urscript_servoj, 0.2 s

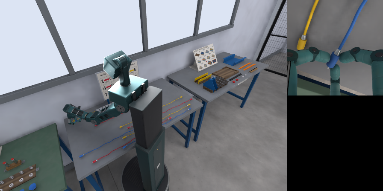R joints -19 47 63 -26 -79 -140, 648 146 40, 0 0 -100, -92 39 0, 18, tips 0 -19 136, 15 8 136, -14 8 135. Torso joints 635. Base. Camera -474 480 1030, 49 -62 -62, -82 -57 -8
servoj([-0.3312, 0.8268, 1.0964, -0.4500, -1.3872, -2.4521])
rq_move(223)
set_thumb([0.000, -0.019, 0.136])
set_index([0.015, 0.008, 0.136])
set_middle([-0.014, 0.008, 0.135])
set_torso([0.635])
set_base([0.000, 0.000, 0.0000])

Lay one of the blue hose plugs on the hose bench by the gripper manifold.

servoj([-0.3355, 0.8304, 1.1836, -0.4584, -1.4477, -2.4645])
rq_move(231)
set_thumb([0.000, -0.016, 0.135])
set_index([0.014, 0.006, 0.135])
set_middle([-0.013, 0.006, 0.135])
set_base([0.000, 0.000, -0.0001])
